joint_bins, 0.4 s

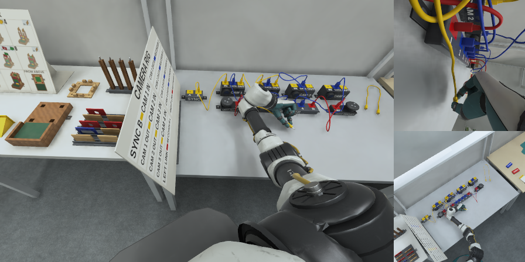R joints 27 34 54 -28 -98 37, 317 -654 818, -78 -19 -60, 24 -97 -1, 1, tips 17 35 124, 16 57 126, 6 45 63, -10 43 57, -22 42 52. Torso joints 310. Base. Head -29 50. Camera 89 -43 1402, 52 -31 -80, -48 -88 3

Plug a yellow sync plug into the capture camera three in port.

121 160 196 205 108 108 0 127 128 128 128 127 128 128 128 129 128 128 128 128 128 128 128 128 128 128 128 128
